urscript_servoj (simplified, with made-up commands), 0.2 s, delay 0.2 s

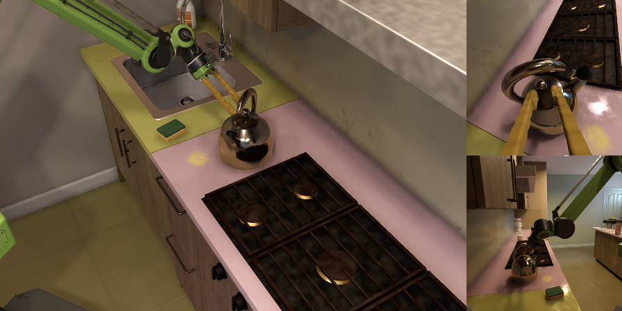R joints 25 46 136 -44 75 -99, 744 -516 175, -6 -72 -69, -99 13 -6, 25. Torso joints 334. Camera -351 -1025 1069, 67 32 -67, 42 -91 -1
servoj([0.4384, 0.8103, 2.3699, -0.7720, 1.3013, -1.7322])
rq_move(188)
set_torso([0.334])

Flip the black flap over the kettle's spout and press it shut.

servoj([0.4560, 0.7556, 2.3192, -0.6301, 1.3835, -1.5177])
rq_move(219)
